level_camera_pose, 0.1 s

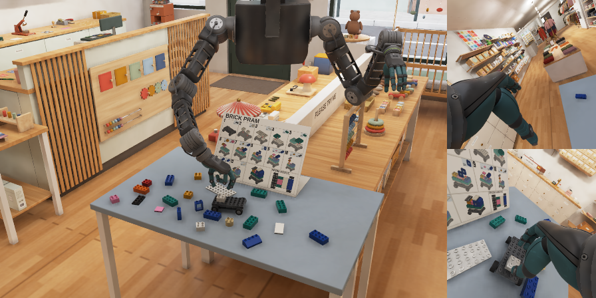R -26 858 1503, 1 100 6, 97 0 -24, 47, tips 15 16 124, 24 78 125, 6 78 125, -10 40 65. L 614 492 1558, -4 94 -34, 8 34 94, 96, tips 15 12 123, 21 -106 124, 4 -106 125, -13 -107 122. Base. Camera 959, -1 42 91, 100 2 0
R493714626501600506597500476047t500500500i500500500m500500500r500500500 L653623639496594466508534594096t500500500i500500500m500500500r500500500 B500500500

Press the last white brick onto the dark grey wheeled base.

R494714626501600506597500476047t500499500i500501500m500501500
